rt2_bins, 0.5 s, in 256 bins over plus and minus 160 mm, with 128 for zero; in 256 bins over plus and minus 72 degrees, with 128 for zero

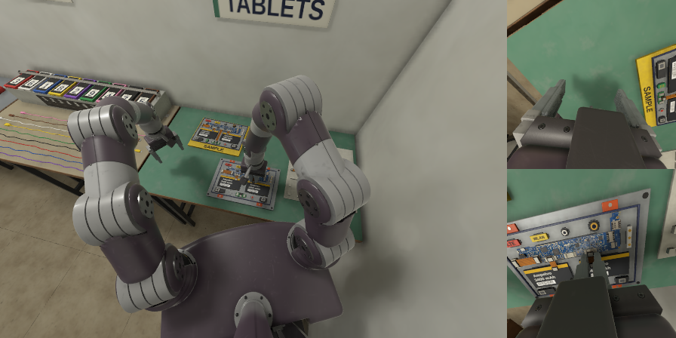R 371 -93 39, 0 0 -100, -44 -90 0, 11. L 546 243 87, 1 0 -100, 50 -87 1, 94. Base. Camera 10 -14 721, 51 -11 -85, -21 -98 0

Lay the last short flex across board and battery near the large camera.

0 128 128 124 129 129 129 238 128 128 128 128 128 128 0 128 128 128
